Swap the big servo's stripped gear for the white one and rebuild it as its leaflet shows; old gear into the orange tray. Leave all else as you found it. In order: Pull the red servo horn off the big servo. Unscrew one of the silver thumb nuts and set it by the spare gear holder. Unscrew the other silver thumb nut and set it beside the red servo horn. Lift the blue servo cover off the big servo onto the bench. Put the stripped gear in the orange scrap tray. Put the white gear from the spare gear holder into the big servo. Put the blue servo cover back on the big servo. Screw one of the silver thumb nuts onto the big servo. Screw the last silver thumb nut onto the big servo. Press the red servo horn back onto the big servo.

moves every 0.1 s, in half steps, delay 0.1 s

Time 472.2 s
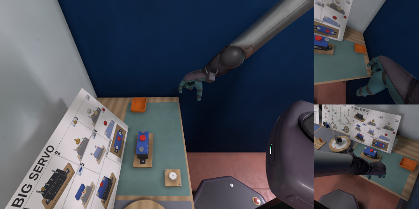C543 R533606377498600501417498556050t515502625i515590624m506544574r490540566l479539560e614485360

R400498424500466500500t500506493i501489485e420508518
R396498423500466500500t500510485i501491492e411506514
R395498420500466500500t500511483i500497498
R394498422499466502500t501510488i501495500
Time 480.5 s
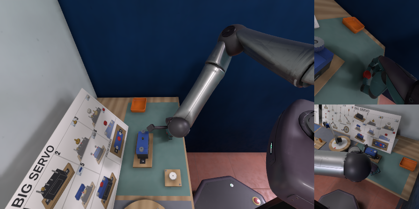C543 R511654358500600502498498600010t518529606i518564609m507545562r490543556l478542551e564546376

hold
hold
Rt500503499i501496499
Rt500501500i500500501
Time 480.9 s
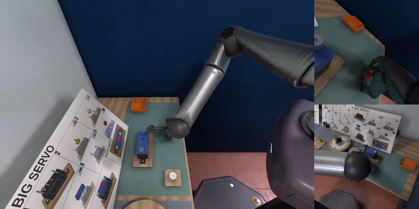C543 R511654358500600503499497600010t518529607i518563608m507545562r490543556l478542551e563547376

Rt500498500i500502500
Rt499495501i499504500
Rt499491499i499509499m500499503r500499502l500499501
Rt498491500i498509499m500498507r500500504l500500503
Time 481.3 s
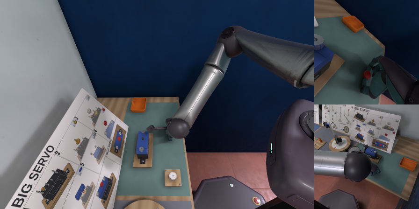C543 R511654358500600503499497600014t517527607i518566608m507545562r490543556l478542551e563547376

Rt499492500i498508499m500499509r500499504l500499504
Rt499495500m500499507r500497504
R501494498i500499500m500501505r500497504l501497504
R501482498t501498500r500498504l501498503
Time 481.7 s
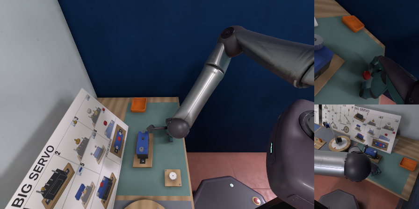C543 R512654359500600502499498600026t516519606i516575607m507543572r490540561l478541555e563547376

R501464498i500497500r500500502l501499503
R500448500t501503500r500500502
R502444501t500504500m500500501l500500502
R502446501r500501502
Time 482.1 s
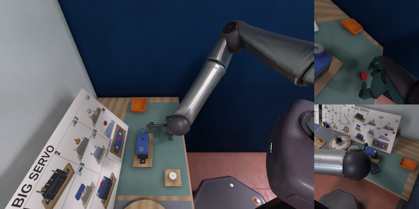C543 R511648358500600503499497600025t517518606i517572607m507544573r490539565l479539559e564543376

R503460499e513474506
R501476498t500501500
hold
hold
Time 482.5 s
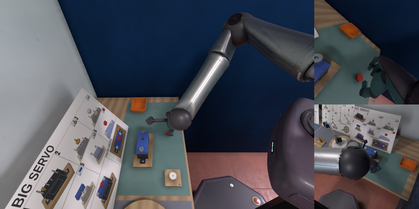C543 R511642358500600502499498600022t517521606i517572607m507544574r490540566l478539560e566538377

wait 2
Rt500500501i500501503
Rt501495509i500508511m499501512
Rt501484516i501520517m498510532
Rt501473515i505528513m499539547
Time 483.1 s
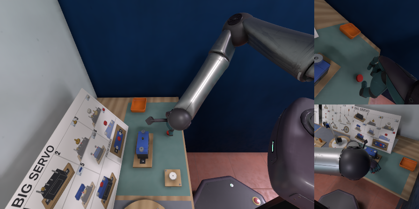C543 R511642358500600502499498600027t517519612i516578615m506543581r490540566l478539560e566538377

Rt498472507i506520506m500559537
Rt499482502i506509501m502547518
Rt498492499i503505499m501529502
Rt499497500m501511500
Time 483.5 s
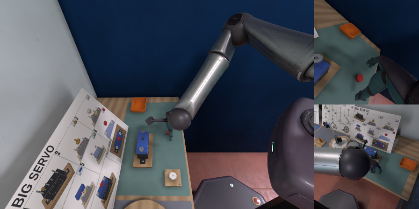C543 R511642358500600502499498600096t516489623i523602625m506599625r490540566l478539560e566538377

hold
hold
hold
R501478498497524501500t500512502i500490502m500492500
R499458497497552501500t500517502i500484502m500488500
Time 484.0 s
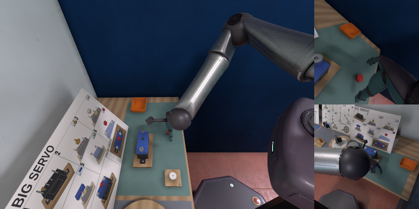C543 R511642358500600502499498600096t515488623i523606624m507607626r490540566l478539560e566538377

R491434492497590503500i500485501m500489500e481512494
R484424482497614501500t500511500i500490500m500489500
R474424469498632499500t500509500i500490500m500488500
R464432456499640497500t500511500i500490500m500488500
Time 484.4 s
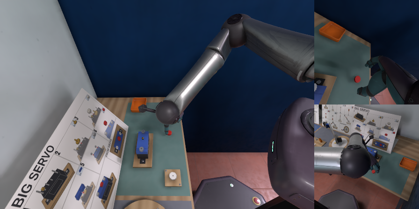C543 R510633358499600501540500592071t515505625i523589626m507594626r490540566l478539560e563539376

R451448442499642497500t500511500i500490500m500488500
R440462433498644499500t500509500i500489500m500488500
R429476422498644499500t500508500i500488500m500488500
R423488417500644500500t500509500i500494500m500489500e423452452
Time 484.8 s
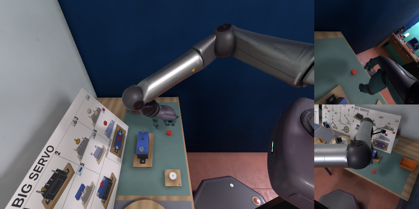C543 R502624349500600500594500533045t515517625i523576626m506578626r490540566l478539560e553546371

R420498413498644499500t500504500i500494500m500494500e431438457
R418500417502644501500t500505500m500496500e459456474
R426510425499640502500t500504499i500496499m500498499r500500499l501500499e500524500
R438520436497628501500t500502500i500499500m500499500r500500499l501500500e528542516
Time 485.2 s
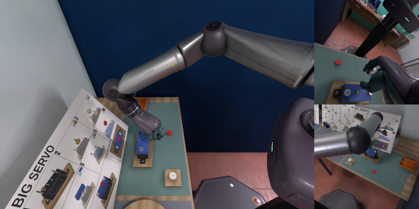C543 R489623335501600501588500452028t515524625i523567626m506568626r490540566l478539560e542540364

R459526458497602501500r500499500e536540522
R476528475497572501500r500500501
R492530488499540502500
R498528495
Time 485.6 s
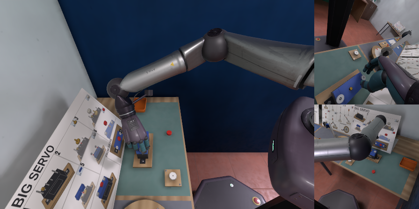C543 R481626326501600500542499409025t515526625i523567626m507567626r490540566l479539560e546546367

R502520501
R502510501499502502500
hold
hold
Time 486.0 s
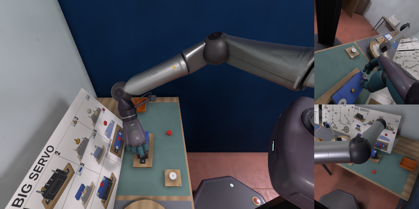C543 R480630325501600499535499406025t515526625i523567626m507567626r490540567l479539560e548549367

Rt500507500i500493500m500494500
hold
R501500498t500508499i500493499m500494499
Rt500507499i500493499m500494499
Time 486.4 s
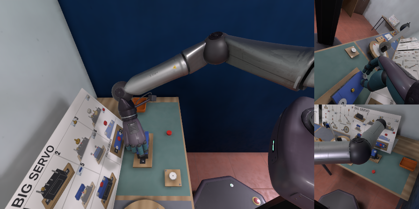C543 R480630326500600499534499406017t515530625i523562626m507563626r490540567l479539560e548549367

Ri500497500m500495500
Rt499501499i500499499m500498500
Rt500509497i499496498m500498498r500500499l500500499
Rt501516495i499492497m499495497r500500497l500500497
Rt502522492i498490497m499492496
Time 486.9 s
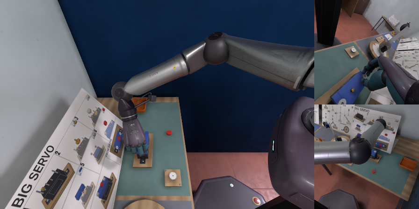C543 R480630325500600499534499406011t516533624i524559625m507559625r490540566l479539559e548549367

Rr500500497l501500497
Ri498490496r500500497l501501497
Rr500500497
Rm500492496r500500497l500500498
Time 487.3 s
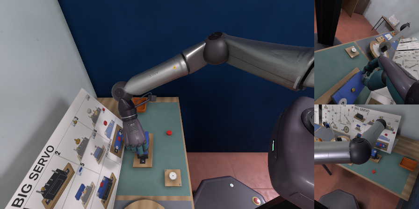C543 R480630326500600499535499406009t516535624i524558625m506559625r490540562l479539555e548549367

Rr500500497l500500498
R501500498500496500500
R501500498500480500500r500501497l500501498
R501500498500458500500
R503500499500420500500
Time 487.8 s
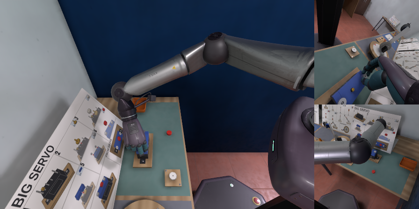C543 R480630326500600499537499407008t516535624i525557625m506559624r490540558l479540553e547549367

R503500497500386500500
R503500497500364500500t499519493r499501499l500501499
R503500497501354498500
R503500499501352498500
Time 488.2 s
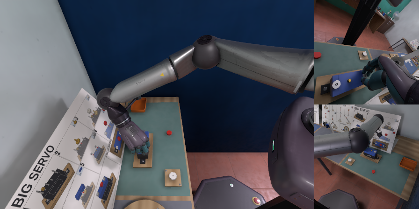C543 R480631326500600499581500441008t517535624i525557625m506558624r490541557l479541552e535548357

R503500499503352499500r500502499
R503500499501352498500
R503500499501350498500
R504500500501350498500e493448491
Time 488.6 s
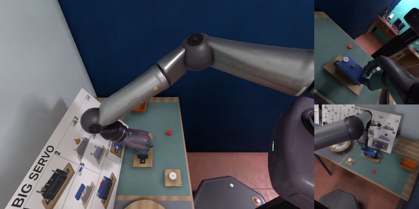C543 R480630325500600500597500523008t517535624i525557625m506559624r490543556l478541551e526542347

R504500500502352501500
R504500502502352501500
R504498502500352500500e526438524
R504498502500352500500
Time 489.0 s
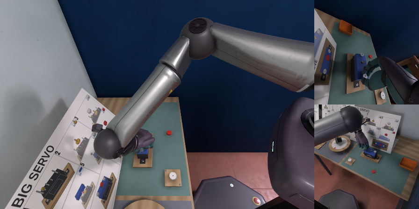C543 R480631325500600500546500589008t516535624i525557625m506559624r490543556l478541551e526532347

R504498502500352500500
R502498501502354501500
R502498501502354501500e566440548
R502498501502354501500
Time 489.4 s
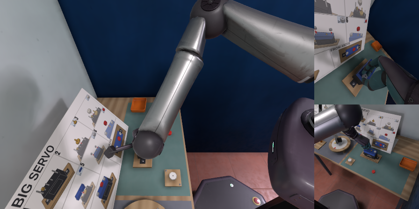C543 R480631325500600500462500592008t515534624i524556625m506559624r490543556l478541551e533521353

R504498502499352502500
R504498502499352502500e580458547
R502498501499352502500
R501500503499352502500
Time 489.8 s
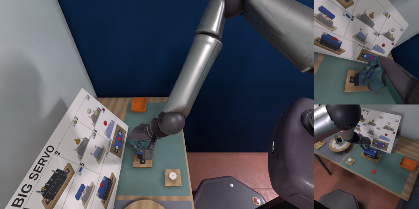C543 R480631325500600500405500532008t514534624i524556624m506559624r490543556l478541551e546511361

R501500503499352502500
R501500503499352502500t503521493i498494498m500493497
R501500503499354502500e485536504
R501500503500354500500
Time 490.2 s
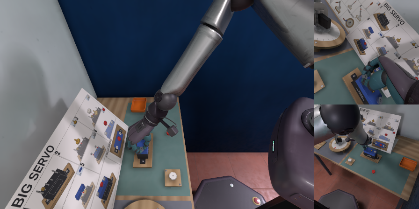C543 R480630325500600500414499448009t515533624i524556624m506558624r490543556l478541551e552510365

R500500500500354500500
R500500500500352500500t500521493i498491497
R500500500498352499500
R500500500498352499500
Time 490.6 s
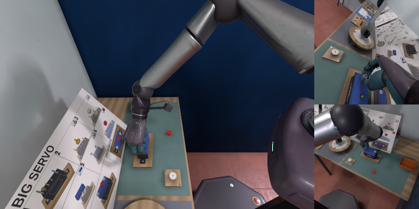C543 R480630325499600500483500401009t516534624i524557625m506558624r490543556l478541551e544517362

R501500498501358498500
R501500498501382498500
R501500498501414498500
R501500498501450498500
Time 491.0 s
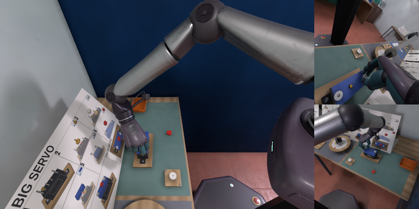C543 R480630326500600499561500421009t516534625i524557625m506559624r490543556l478541551e530526351

hold
R501500498500492500500
hold
hold
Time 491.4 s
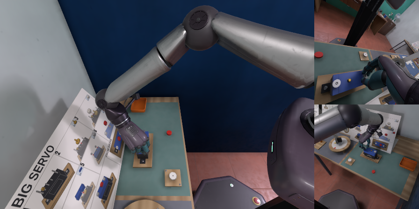C543 R480630326501600500577499436009t515534625i524557625m506559625r490543556l478541551e527527347

hold
Rt500510496i499495498m500496498
Rt500499500i500499500m500499500
Rt500498500i500502500m500502500
R503500499t500496500i500504500m500505500
Rt500494500i500508500m500508500r500499502l500499502
Rt499494500i500508500r500497503l501497503
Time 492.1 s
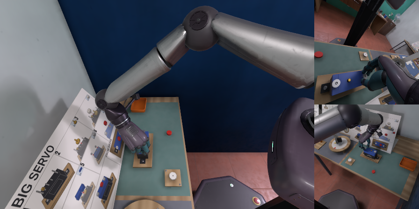C543 R480630325501600500577499436014t516532625i524559625m506561625r490543556l478541551e527528347

Ri499505500m500502501r500499505l500498505
Rt499496500r500499503
Ri500499500r500501505l500500502
Rr500499505l501500502
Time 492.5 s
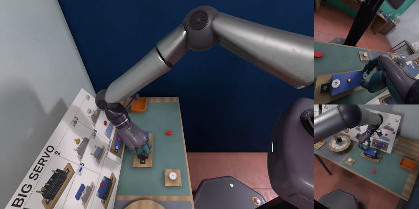C543 R480630325501600500577499436024t515527624i524566625m506566625r490541560l478539556e527528347

R502496501500510500500
R503490499500530500500t500499500
R502486501500562500500t499500500r500500501l500500502
R504482502500598500500t500502500
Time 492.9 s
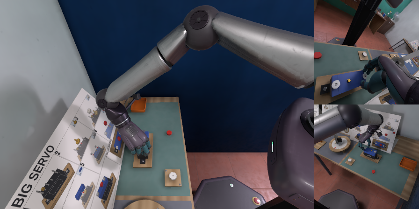C543 R480630325501600500573499432025t515525624i524565625m506566626r490540565l479539557e527527348

R504486502499626502500
R504490502499642502500
R503494499499646502500
R503496499497648501500
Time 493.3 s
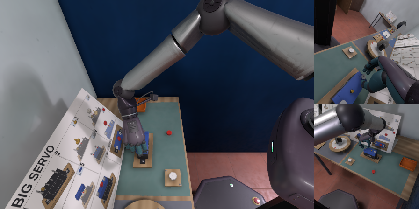C543 R480628325500600500518500402023t515527624i524565625m506566626r490540566l479539559e539520358

R503496499497648501500
R504498502499648502500
R504498502499648502500
R504498502500648500500
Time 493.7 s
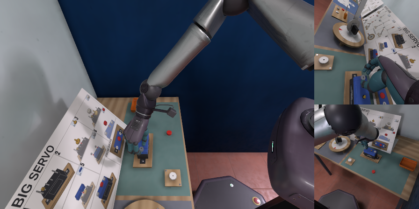C543 R480628325500600499437499422023t515527624i524565625m506566626r490540566l479539559e551510364

R504498502500648500500e487484484
R504498502502648501500
R506500501503648499500
R508500501503648499500e429530458
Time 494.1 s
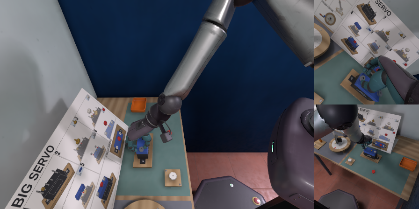C543 R479628325499600499400499498023t515527624i524565625m506566626r490540566l479539559e550506362

R507500499503646499500e419540450
R507500499503646499500
R505498498503646499500e420558444
R504498495501648498500
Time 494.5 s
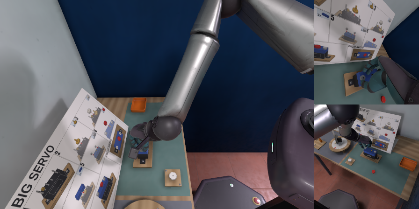C543 R479628326499600499433500574023t515527624i524565625m506566626r490540566l479539559e539512355

R504498495501648498500
R504500495499648497500
R504500495499646497500e461572470
R503500497499646497500
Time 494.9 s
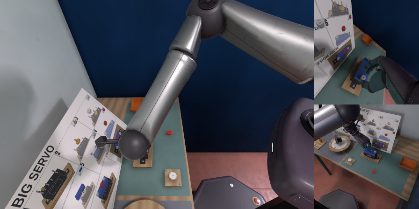C543 R480628326499600500513500599023t515527624i524565625m506566626r490540566l479539559e528522347

R503500497499646497500
R503498499499648497500
R501498498499648497500
R501498498500646500500
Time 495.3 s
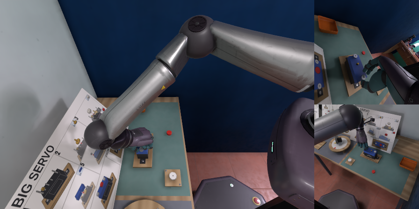C543 R480628326500600500584500555023t515527624i524565625m506566626r490540566l479539559e525533345

R502500501500646500500
R504500502500646500500
R502498501497646501500
R502498501497646501500
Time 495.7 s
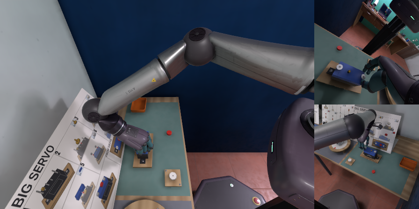C543 R480628325501600501596500472023t515527624i524565625m506566626r490540566l479539559e529540351

R502500501497632501500e585516580
R502504501497606501500
R502508501499570502500
R503512499499536502500
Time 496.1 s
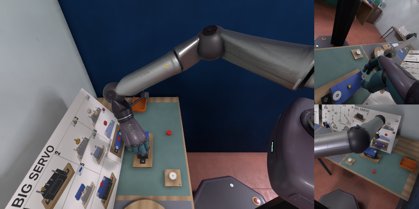C543 R480628325501600500549499413023t515527624i524565625m506566626r490540566l479539559e542543364

R503512499
R503510499
hold
hold
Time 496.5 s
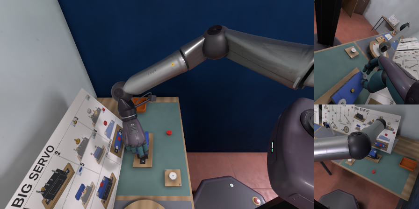C543 R480630325501600499534499406023t515527624i524565625m506566626r490540566l479539559e546544366

R502500501
hold
Rt500504500i500495500m500494500
hold
Rt500504500i500494500m500494500
Rt500504500i500494500m500494500
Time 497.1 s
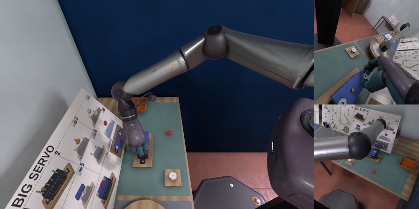C543 R480630326500600499535499406017t515529624i524562626m507561626r490540566l479539559e546544366

Rt500504500i500494500m500499500
Rt500504500i499499499m500500499
R502500501t500504499i499497499m500496498
Rt501512496i498494497m499492496r500500498l500501499
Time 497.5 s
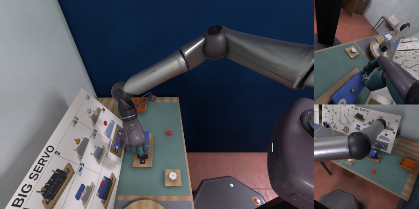C543 R480630325500600499535499406013t515532625i524559626m507560626r490540566l479539559e546544366

Rt502518493i498489496m499488495r500500497l501500497
Rt502519493i498489496l501501497
Rr500500497
Rr500500497l501501498
Rl500500498
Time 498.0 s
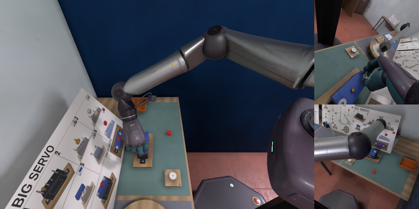C543 R480631325500600499535499406009t515534624i524557625m506558625r490541562l479540556e546544366

Rr500500497l500500498
R500498500500498500500
R500498500500482500500r500501497l500501498
R502498501500458500500
R502500501500418500500
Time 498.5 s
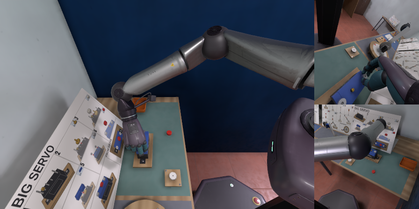C543 R480630326500600499537499407009t515534624i524557625m506558625r490541559l479540553e545544366

R503500499502386501500t500518494r499501498l500501498
R503500499502364501500
R502500501502356501500
R502500501501354498500
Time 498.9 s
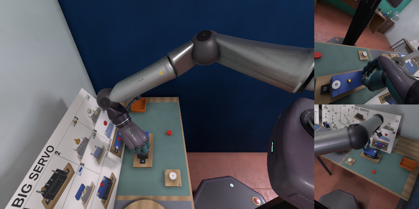C543 R480630325500600500581500442009t516533624i524557625m506557625r490542556l478542551e534544356

R500498500501352498500
R502498501501352498500
R502498501502352501500
R502498501502352501500
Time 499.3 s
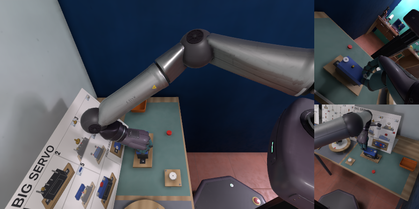C543 R480630325501600500597500523008t515534624i524557625m506558625r490542556l478542551e525539346

R502498501502352501500
R502498501500352500500
R502498501500354500500e524438519
R502498501500354500500
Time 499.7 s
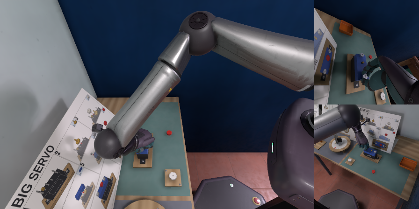C543 R480630326500600500545500589008t515533624i524556625m506558625r490542556l478542551e525528345

R502498501502354501500
R503498499502354501500e554438541
R503498499502354501500
R503498499499354502500
